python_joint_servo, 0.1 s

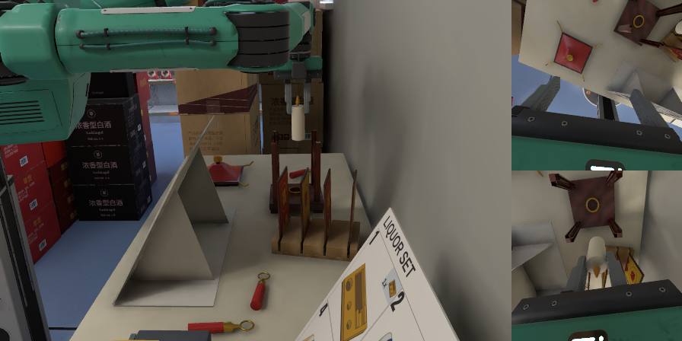R joints 89 13 -87 80 -92 93 -12, 633 8 282, 0 -2 -100, 98 -19 0, 30. L joints 103 50 -87 115 103 -98 66, 508 216 398, 0 0 -100, 0 -100 0, 110. Torso joints 746. Base. Camera 321 -1038 528, 18 92 -35, 98 -20 -4
right.servo_j([1.552, 0.232, -1.525, 1.401, -1.605, 1.621, -0.214])
right.gripper.move(0.030)
left.servo_j([1.802, 0.864, -1.515, 1.999, 1.804, -1.716, 1.155])
left.gripper.move(0.110)
torso.move(0.746)
base.move(0.000, 0.000, 0.000)

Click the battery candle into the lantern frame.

right.servo_j([1.553, 0.119, -1.523, 1.277, -1.611, 1.610, -0.172])
right.gripper.move(0.000)
left.servo_j([1.803, 0.863, -1.515, 1.999, 1.805, -1.716, 1.157])
